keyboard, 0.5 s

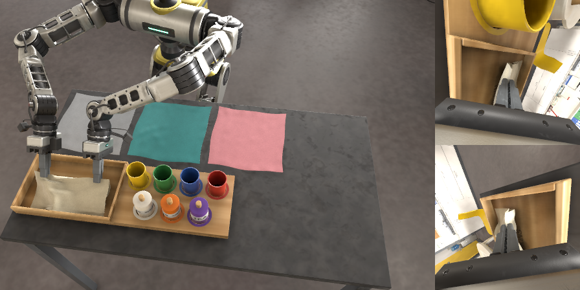R -534 944 544, -9 70 -71, 9 71 70, 2. L -367 945 525, -10 71 -70, -9 -71 -70, 2. Base. Camera 1003, 0 82 57, 100 0 0

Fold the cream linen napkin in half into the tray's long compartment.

R> d4 f21 w22 x1 L> d2 f20 w22
